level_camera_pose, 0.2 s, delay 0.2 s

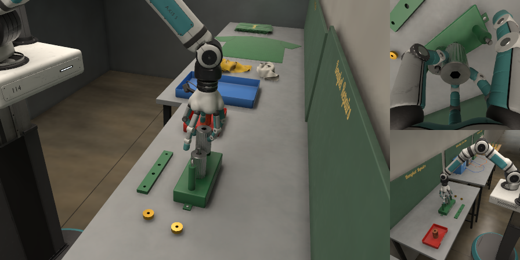R 45 508 860, -1 100 0, 96 1 -28, 40, tips 0 -30 145, 89 -29 145, 17 23 146, -15 21 146, -89 -29 145. Base. Camera 676, 2 50 87, 100 -3 0
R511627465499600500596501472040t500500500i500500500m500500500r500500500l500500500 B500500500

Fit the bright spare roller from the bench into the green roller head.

R511639465499600500596501472026t500526486i501500500m483478485r517483488l499500500
